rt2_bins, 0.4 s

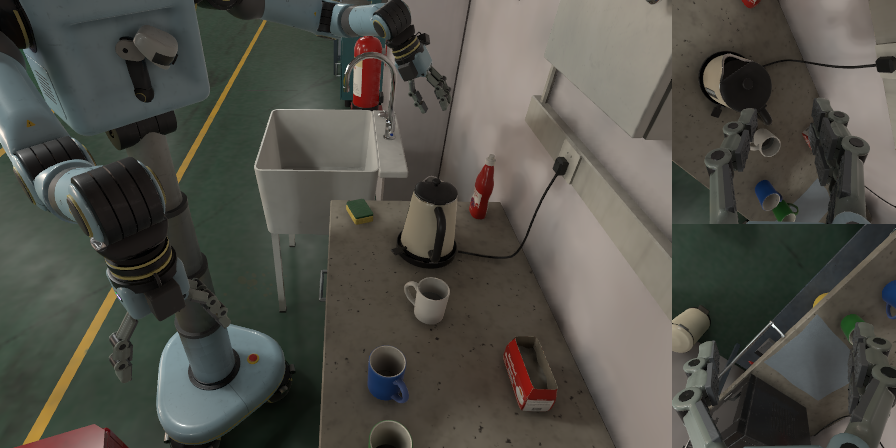R 628 -241 425, 0 0 -100, 0 100 0, 104. L 454 551 453, 40 35 -85, 86 17 48, 49. Camera 1010 -324 894, -56 54 -63, 69 72 0

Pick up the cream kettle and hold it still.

0 128 128 128 128 128 128 0 141 117 96 104 95 172 134
